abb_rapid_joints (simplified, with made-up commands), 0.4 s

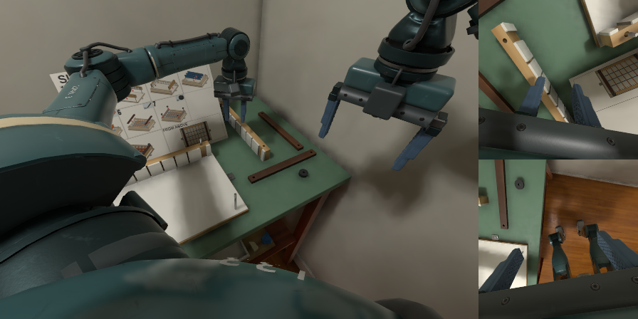R joints 106 4 -84 83 -75 99 -99, 412 60 259, 0 0 -100, 0 -100 0, 110. L joints 85 62 -83 83 87 -93 48, 497 410 118, -1 0 -100, -47 88 0, 40. Torso joints 413. Base. Head 40 46. Camera 91 52 483, 53 45 -72, 64 -77 0
T_ROB_R: MoveAbsJ [106.0,3.7,-83.9,82.9,-74.9,98.8,-98.7], v10, fine, tool0;
T_ROB_R: g_MoveTo 110.0;
T_ROB_L: MoveAbsJ [84.5,62.4,-82.7,82.8,87.4,-92.6,48.0], v10, fine, tool0;
T_ROB_L: g_MoveTo 39.5;
Set_torso [413.4];
Set_base [0.0,0.0,0.0];
Set_head [40.0,45.9];

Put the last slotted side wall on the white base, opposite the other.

T_ROB_L: MoveAbsJ [82.3,52.8,-81.8,63.2,85.0,-90.0,67.4], v200, fine, tool0;
Set_base [-0.2,0.1,0.0];
